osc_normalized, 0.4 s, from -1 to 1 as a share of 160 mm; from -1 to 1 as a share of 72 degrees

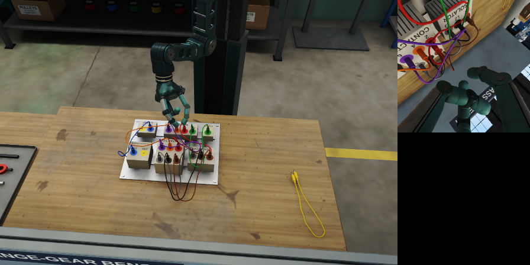R 440 70 1035, 57 64 -51, 18 51 84, 24, tips 0 29 106, 14 8 152, -14 8 152. Base. Camera 1070 438 1866, -58 -27 -77, -42 91 0

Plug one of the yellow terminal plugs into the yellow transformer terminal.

[-0.119, 0.657, -0.038, 0.234, 0.135, -0.230, 0.67, 0.000, 0.000, 0.000, 0.000, 0.000, 0.000, 0.000, 0.000, 0.000, 0.000, 0.000, 0.000]
